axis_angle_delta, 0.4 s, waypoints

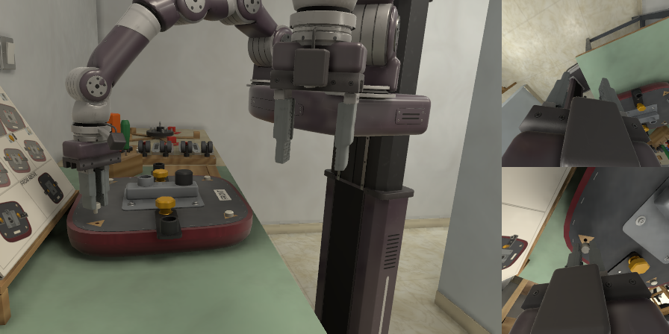R 526 2 907, 0 0 -100, -80 -60 0, 17. L 298 405 1073, 0 1 -100, 70 -71 0, 58. Base. Camera 536 764 1156, -40 -89 -23, -92 40 4

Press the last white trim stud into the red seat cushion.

right position: 0.1 -0.1 -0.2; rotation: 0.80 -0.55 -0.23 0.1; gripper: 0.0
base: 0.0 0.0 0.0
